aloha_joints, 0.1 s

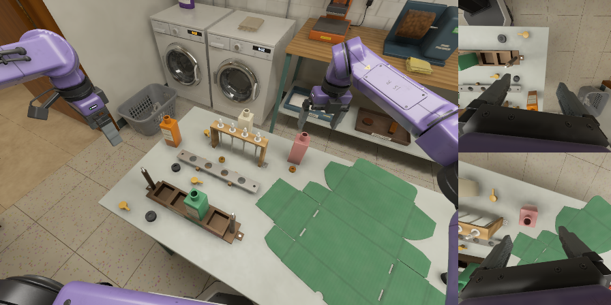R joints 96 30 90 63 54 118 -13, 627 -204 210, -1 0 -100, 11 -99 0, 94. L joints 165 58 16 103 -31 -97 19, 464 401 256, 0 0 -100, 50 87 0, 94. Torso joints 799. Base. Camera 125 11 649, 62 8 -78, 13 -99 0
[2.872, 1.009, 0.271, 1.797, -0.533, -1.698, 0.334, 1.00, 1.683, 0.522, 1.577, 1.105, 0.942, 2.058, -0.221, 1.00, 0.799, 0.000, 0.000, 0.000]

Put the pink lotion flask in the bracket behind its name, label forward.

[2.871, 1.007, 0.271, 1.798, -0.534, -1.697, 0.332, 1.00, 1.599, 0.446, 1.623, 1.020, 0.897, 2.000, 0.147, 1.00, 0.799, 0.000, 0.000, 0.000]
